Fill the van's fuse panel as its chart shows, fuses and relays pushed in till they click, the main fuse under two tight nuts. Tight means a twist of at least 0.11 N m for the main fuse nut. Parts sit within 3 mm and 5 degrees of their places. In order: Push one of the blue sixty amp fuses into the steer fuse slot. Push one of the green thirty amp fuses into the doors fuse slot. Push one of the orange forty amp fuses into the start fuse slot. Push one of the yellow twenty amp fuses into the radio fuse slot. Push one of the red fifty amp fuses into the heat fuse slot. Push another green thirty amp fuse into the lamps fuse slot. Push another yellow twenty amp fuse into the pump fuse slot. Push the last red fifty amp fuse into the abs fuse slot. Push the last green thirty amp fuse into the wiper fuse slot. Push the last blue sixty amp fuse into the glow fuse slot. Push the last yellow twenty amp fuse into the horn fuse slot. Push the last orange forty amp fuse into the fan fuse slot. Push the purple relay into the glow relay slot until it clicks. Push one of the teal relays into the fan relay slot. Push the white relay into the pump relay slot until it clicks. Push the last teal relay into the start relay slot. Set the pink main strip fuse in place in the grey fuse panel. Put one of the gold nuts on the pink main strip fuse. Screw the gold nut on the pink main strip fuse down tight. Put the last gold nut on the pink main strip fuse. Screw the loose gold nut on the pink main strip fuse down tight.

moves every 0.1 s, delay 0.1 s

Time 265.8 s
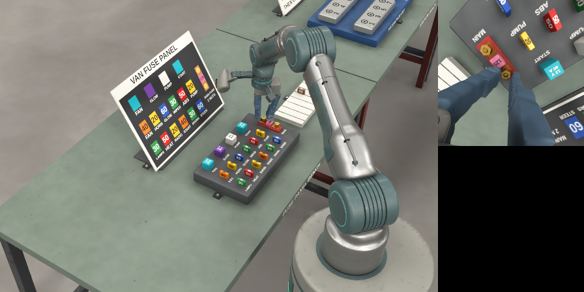C541 R535817647500600500404500471020e557698571

R500499491500436500500
R502499492500435500500
R503501494500435500500
R504503496499449500492
R503502498499473500500
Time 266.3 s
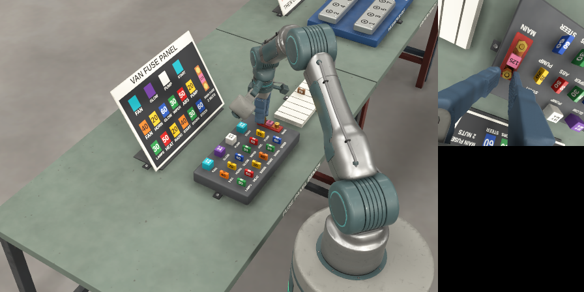C541 R536818644500600501473500404020e558696570

hold
hold
hold
R500498498501500500500
R500498499501513500500
R499498502500537500500
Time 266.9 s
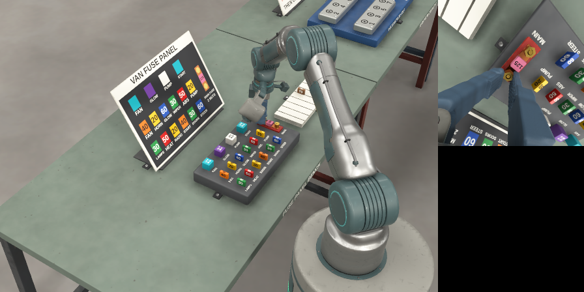C541 R536819644500600500486500401014e558697570

R499497504500557500500
R500497505500565500500
R502497505500565500500
R503497504501565500500
R504497504501565500500
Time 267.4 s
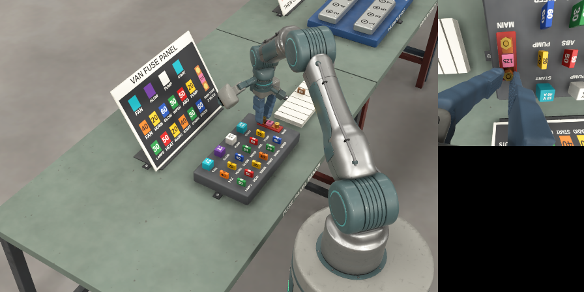C541 R536819647500600499409500457014e558699571

R505498502501565500500
R506499501500565501500
R506499499500565500500
R507499498500565500500
R506499497501565500500
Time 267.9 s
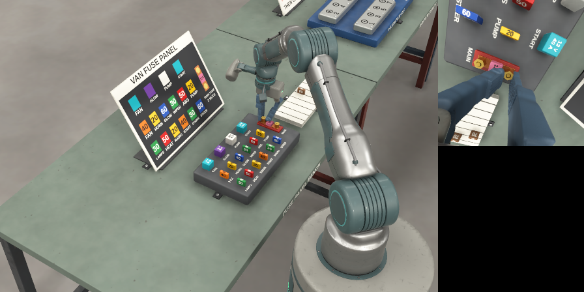C541 R539818648500600499423500563014e559699572

R506499495501565500500
R505499494500565500500
R503499495499551500506
R501499496500527500500
R500499498500508500500
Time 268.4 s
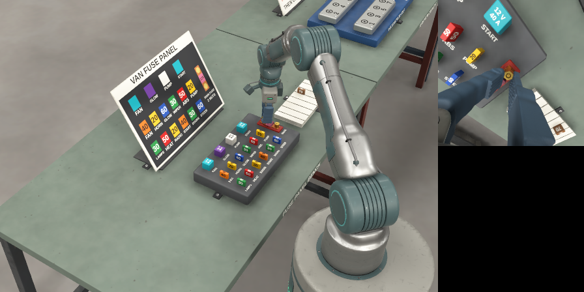C541 R541818647500600500512500599014e561697571

hold
hold
hold
R499499500500486500500
R497497503500462500500
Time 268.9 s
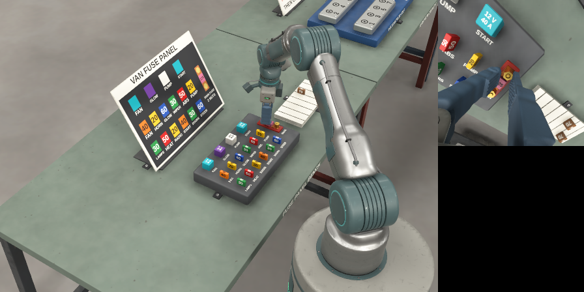C541 R541818647500600500515500599020e560698571

R495497505501443500500
R494497503501436500500
R493497500500435500500
R493498498500435500500
R494499496500435500500
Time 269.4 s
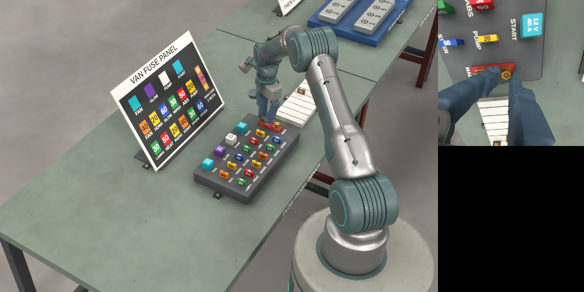C541 R538818649500600500433500574020e559699572

R494498494500435500500
R495498493500435500500
R496498492500436500500
R499499492500436500500
R500498491500436500500
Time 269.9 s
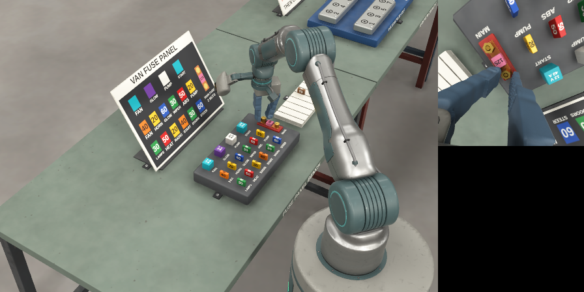C541 R535818646500600500408501461020e557697570

R502500492499435500500
R504501494499435500500
R504503496500449500492
R503501498500473500500
hold
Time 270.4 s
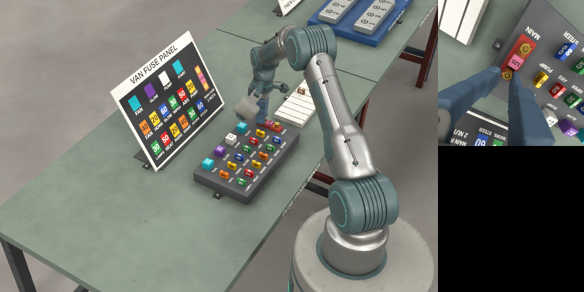C541 R536819644500600500479500402020e558696570

hold
R500499499500514500500
R499499502500537500500
R499499504500557500500
R500499505500565500500
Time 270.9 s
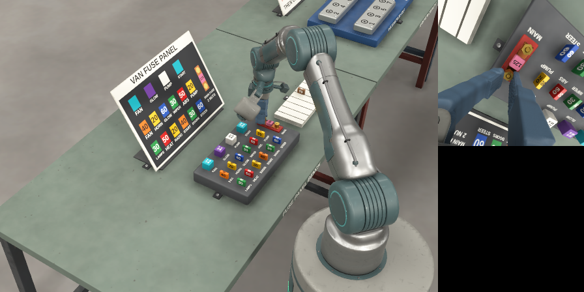C541 R536819645500600499456499410014e557698571

R502498505501565500500
R503498504501565500500
R504498503501565500500
R505499502501565500500
R506499500501565500500
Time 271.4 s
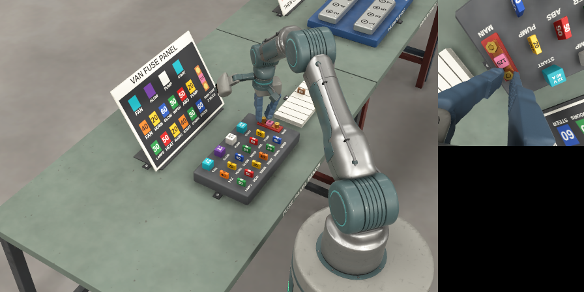C541 R537818648500600500400500501014e558699572

R506500499501565501500
R506500498500565501500
R506500496500565500500
R505500495500565500500
R505500494500565500500
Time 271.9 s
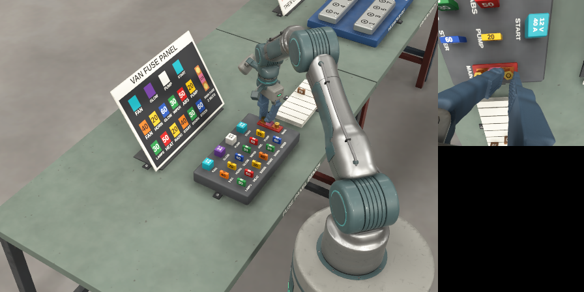C541 R540818648500600500458500591014e560699572

R503500495500551500500
R501500496500528500500
hold
hold
hold
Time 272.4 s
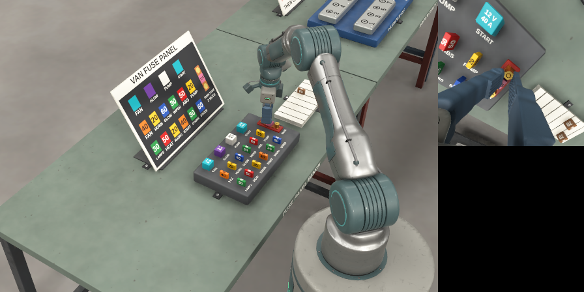C541 R542818647500600500515500599014e560698571

R499500499500499500506
hold
hold
hold
R499500500500486500500
R497497503501462500500
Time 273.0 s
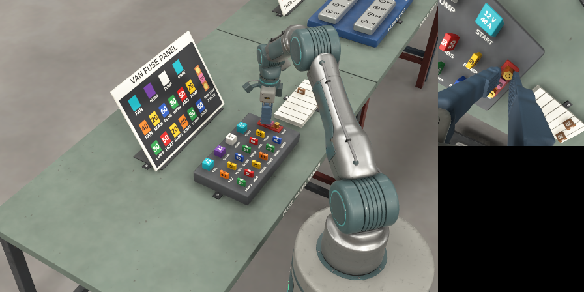C541 R541818647500600500515500599020e560698572

R495497504501443500500
R494497503500435501500
R493498500500435500500
R493498498500435500500
R493497496500435500500
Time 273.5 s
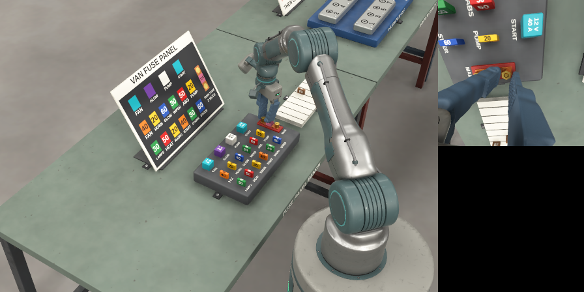C541 R538818649500600500433501574020e559699572

R494498495500435501500
R495498493500436501500
R497499492500436500500
R498498492500436500500
R500499491500435500500
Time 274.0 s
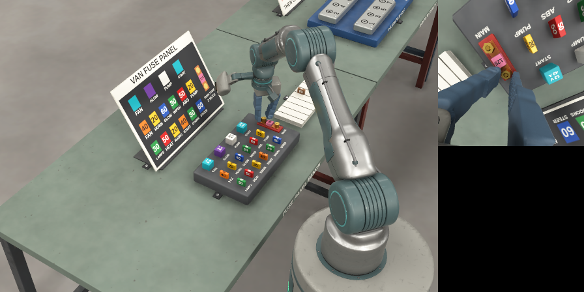C541 R535818647500600500404500472020e557698571

R502500492500435500500
R504502494500435500500
R504502496500449500492
R503501498500473500500
hold
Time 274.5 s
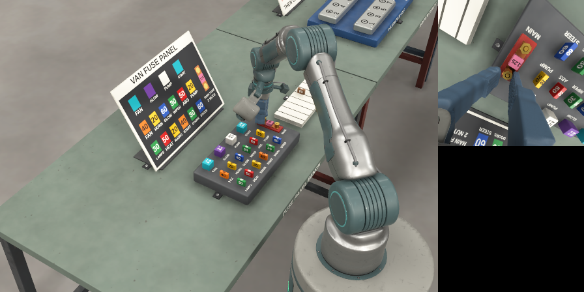C541 R536819644499600500479500402020e558696570

hold
R500499499500514499500
R499499502500537500500
R499498504500557500500
R500498505500565500500
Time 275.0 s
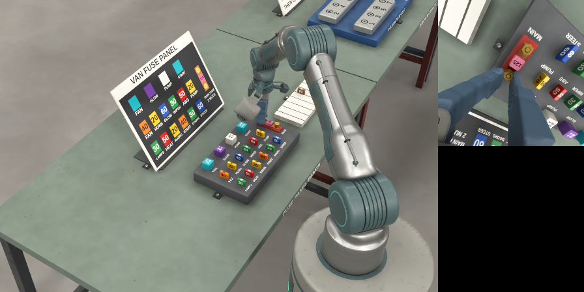C541 R536819644500600500466500406014e557697570

R502498505500565500500
R503498504501565501500
R504498503501565501500
R506499502501565500500
R506500500500565500500
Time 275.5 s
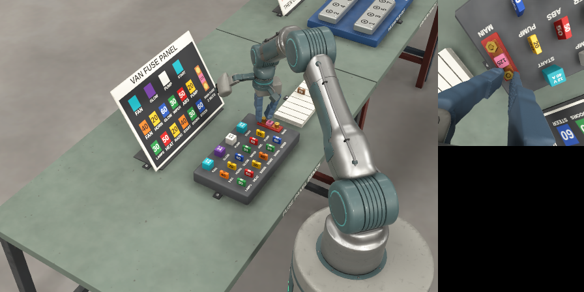C541 R537818648500600500400500501014e558699572

R506500499500565500500
R506500498500565500500
R506500496500565500500
R505500495501565500500
R505500494501565500500
